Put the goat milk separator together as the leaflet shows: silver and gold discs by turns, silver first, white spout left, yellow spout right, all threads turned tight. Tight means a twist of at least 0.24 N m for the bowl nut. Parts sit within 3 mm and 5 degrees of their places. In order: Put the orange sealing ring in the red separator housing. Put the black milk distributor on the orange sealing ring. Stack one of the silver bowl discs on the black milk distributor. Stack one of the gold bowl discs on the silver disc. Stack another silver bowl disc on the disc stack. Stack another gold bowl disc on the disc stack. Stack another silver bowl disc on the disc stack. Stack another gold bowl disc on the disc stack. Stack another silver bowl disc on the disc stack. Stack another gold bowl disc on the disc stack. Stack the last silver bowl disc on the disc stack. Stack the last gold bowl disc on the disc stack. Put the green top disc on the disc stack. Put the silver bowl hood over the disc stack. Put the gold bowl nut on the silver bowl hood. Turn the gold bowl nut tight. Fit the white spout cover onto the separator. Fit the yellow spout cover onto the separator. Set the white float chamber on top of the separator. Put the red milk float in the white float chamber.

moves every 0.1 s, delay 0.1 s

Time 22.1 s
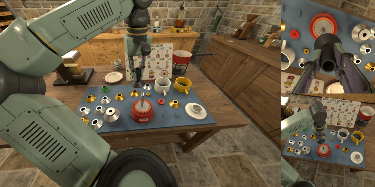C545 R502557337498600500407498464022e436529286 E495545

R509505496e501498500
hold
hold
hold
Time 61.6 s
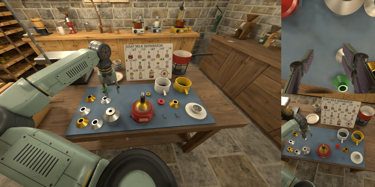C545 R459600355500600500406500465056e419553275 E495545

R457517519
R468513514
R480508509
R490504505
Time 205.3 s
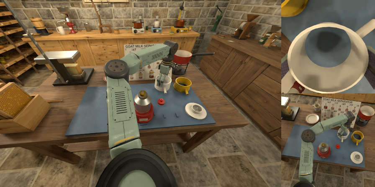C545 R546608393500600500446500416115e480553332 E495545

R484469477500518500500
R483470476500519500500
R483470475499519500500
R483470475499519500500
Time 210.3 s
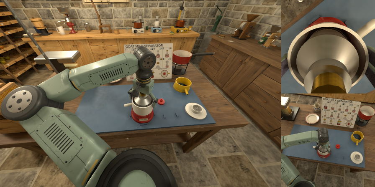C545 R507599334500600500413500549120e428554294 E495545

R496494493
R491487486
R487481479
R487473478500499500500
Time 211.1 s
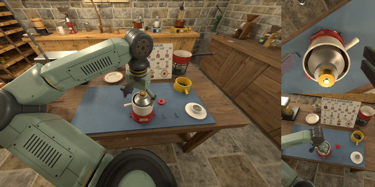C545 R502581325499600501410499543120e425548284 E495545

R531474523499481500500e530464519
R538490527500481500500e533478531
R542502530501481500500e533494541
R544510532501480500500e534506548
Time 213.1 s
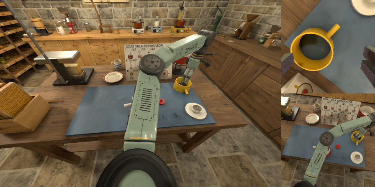C545 R588597386500600499439499421120e514549333 E495545

R523517517501490500500
R512509510502494500500
R504505504
hold
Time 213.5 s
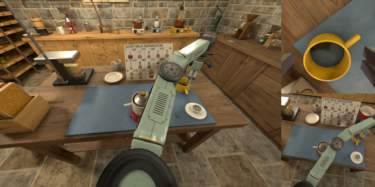C545 R596603392500600500450500413120e532556331 E495545

R500501501
hold
hold
R500507500
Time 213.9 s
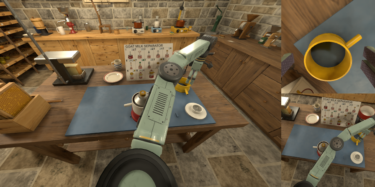C545 R596603392500600500450500413120e531556331 E495545

R499514501
R497523503
R494526504499500499500
R492522505
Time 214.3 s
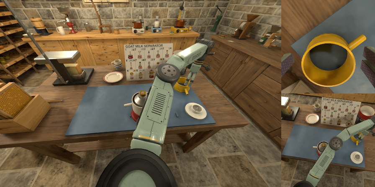C545 R595610393500600501450500413120e530558332 E495545

R489515506
R489511507
R489510507
R490509507e493500501
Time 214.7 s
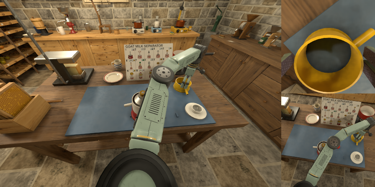C545 R591616396501600500450500413120e526561334 E495545

R491508505
R495504503
hold
hold
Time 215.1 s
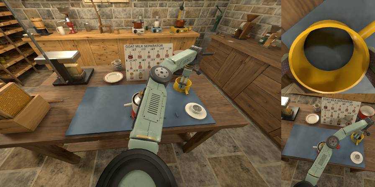C545 R588619398501600500450500413120e523562334 E495545

R500499500500500500460
R500500500500500500460
R500500500500500500460
R500500500500500500460
R500501500500500500490
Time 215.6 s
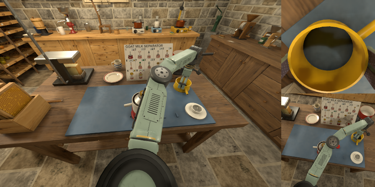C545 R588618398500600500450500413116e523562334 E495545

R500501500500500500490
R500501500500500500490
hold
hold
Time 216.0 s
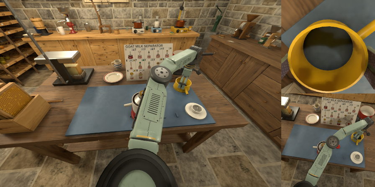C545 R588618398500600500450500413115e523562334 E495545

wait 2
R500494500
R498486498500498500500
R489475491500493500500
R477469483500487500500
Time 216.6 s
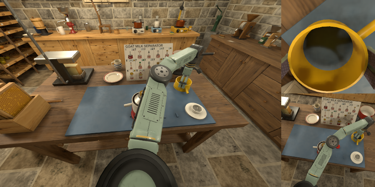C545 R587615397500600500452500412115e523561334 E495545

R468467477500483500500
R465467473499481500500
R464468472499480500500
R465468471499480500500
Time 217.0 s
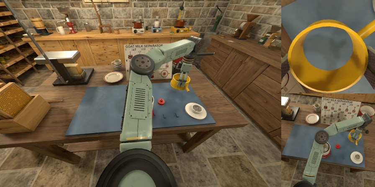C545 R575602387501600501474501403115e504550334 E495545

R464468471499480501500e457483489
R465468472498480501500e461487488
R464469473498480500500e462491488
R464468472499480500500e463491486
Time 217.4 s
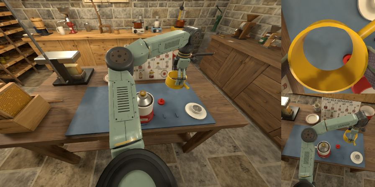C545 R560589376500600501503501400115e486542329 E495545

R464468472499480500500
R465468472499480500500e467490482
R464468472499480501500e468494482
R465468473499480501500
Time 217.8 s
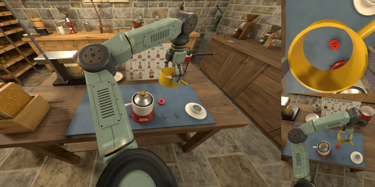C545 R546576364501600501530501405115e470537322 E495545

R464468473499480500500
R464468471499480500500
R464472471499480500500
R464478472499480500500e472495474
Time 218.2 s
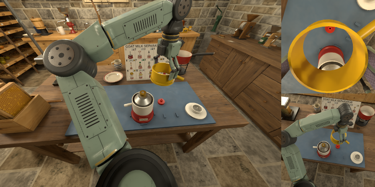C545 R531563353500600501556501417115e458531312 E495545

R464487472499480500500e470506479
R463496472499480500500e468507475
R464505472499481501500e469505470
R467511474499482500500e471505468
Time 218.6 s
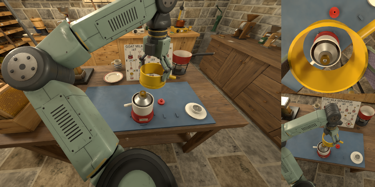C545 R516560342500600501577500436115e445532300 E495545

R476512481499487500500
R484509488499491500500
R493505494
hold
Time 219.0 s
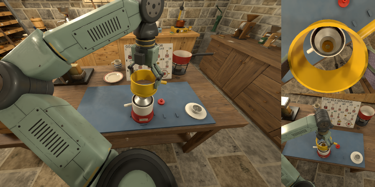C545 R507564334500600500587500450115e436534290 E495545

hold
hold
R499507500
R499514500500500499500
R499521500
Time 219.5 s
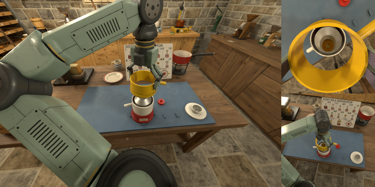C545 R507565334500600500587500450115e435534289 E495545

R500524500
R500526500
R500526500
R500525500
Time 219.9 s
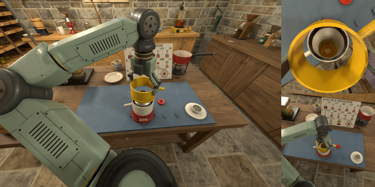C545 R507575334501600500587499450115e432539289 E495545

R500522499
R500515500
R500511499
R500505500
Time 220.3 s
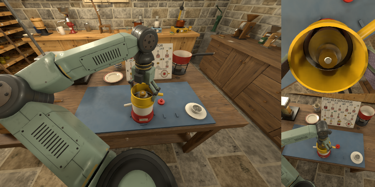C545 R507584334501600500587499450115e430542290 E495545

hold
hold
R500500500499500500510
hold
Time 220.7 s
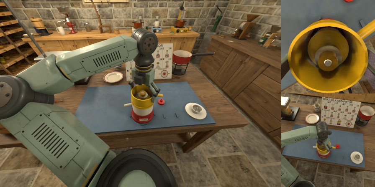C545 R507585334501600500587500450115e430543290 E495545

hold
hold
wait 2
R501498503
R504495507
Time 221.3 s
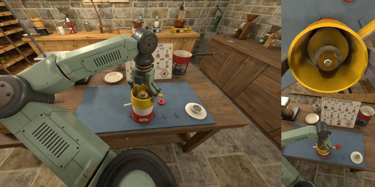C545 R507585334501600499587499450120e430543290 E495545

R508489513
R512482519
R514476521
R513472518
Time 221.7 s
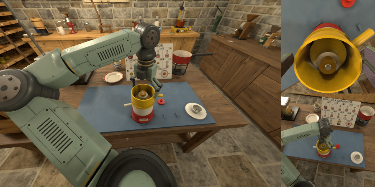C545 R510581339501600499587499450120e434540294 E495545

R519474512
R532483505
R542500499e526498526
R548514497e526510533
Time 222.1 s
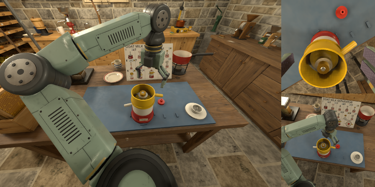C545 R518571344501600499587499450120e443534300 E495545

R547523497e527510531
R547525497e529505527
R548524496e531514531
R549525496e534518532
